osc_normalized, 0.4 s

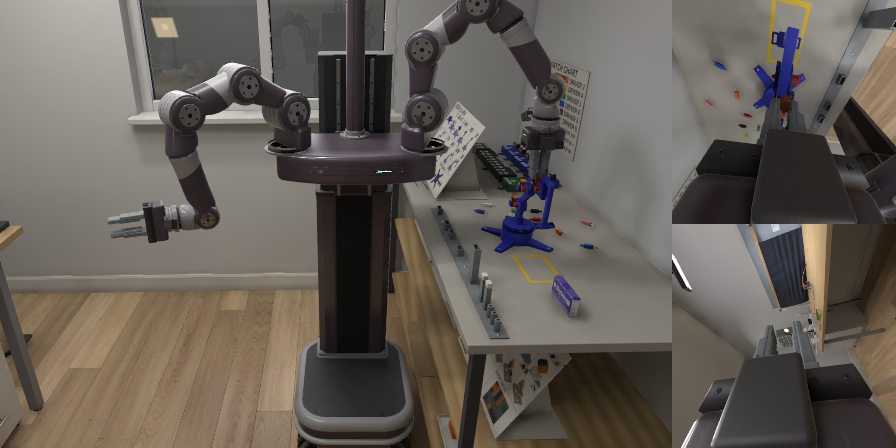R 302 -602 170, 35 -94 0, 8 3 -100, 26. L 144 479 253, -4 2 -100, 2 -100 -2, 13. Base. Camera 1479 -42 725, -91 -1 -42, -1 100 -1

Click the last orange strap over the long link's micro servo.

[0.003, 0.001, 0.000, 0.000, 0.000, 0.000, 0.46, 0.001, 0.002, -0.016, 0.006, 0.067, 0.001, 1.00, 0.000, 0.000, 0.000]
